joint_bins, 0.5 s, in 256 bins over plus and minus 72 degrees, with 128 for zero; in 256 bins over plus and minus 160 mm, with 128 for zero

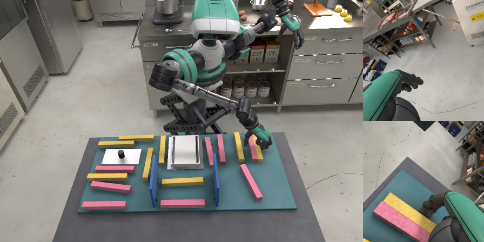R joints -31 134 38 99 126 -45 -17, 557 -201 40, -12 -13 -98, 67 72 -18, 58, tips 15 10 125, 24 83 126, 7 83 125, -10 42 59, -22 40 52. L joints 124 94 -54 133 -76 103 -139, 337 312 249, 0 0 -100, -100 0 0, 96, tips 15 12 123, 21 -106 124, 4 -106 125, -13 -107 122, -28 -104 102. Torso joints 159. Base. Camera 1005 -956 933, -58 47 -66, 66 75 -5

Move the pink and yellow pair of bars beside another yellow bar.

134 115 127 137 119 118 129 207 128 126 128 128 131 128 128 131 128 128 126 131 128 129 129 128 128 128 128 128 128 128 255 128 128 128 128 128 128 128 128 128 128 128 128 128 128 128 128 128 128 128
